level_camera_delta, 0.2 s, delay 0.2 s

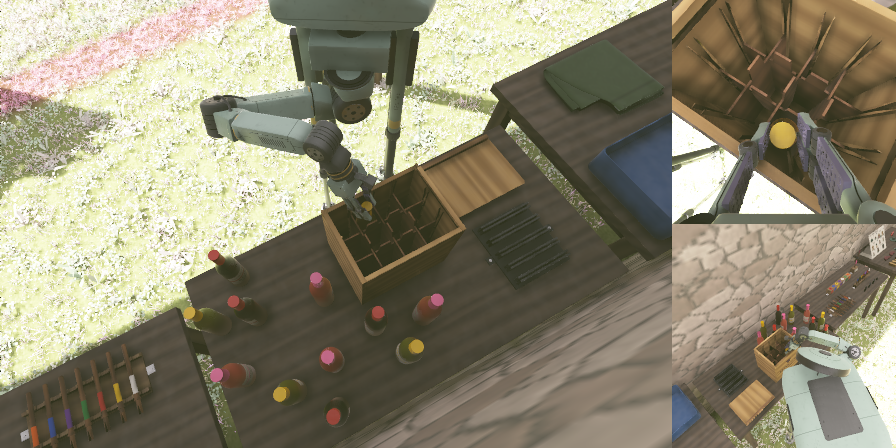R 25 879 418, 38 90 -22, -50 1 -86, 34. Base. Camera 1860, -6 92 39, 100 6 0

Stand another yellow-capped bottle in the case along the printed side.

R500492500500500500499 B500500500
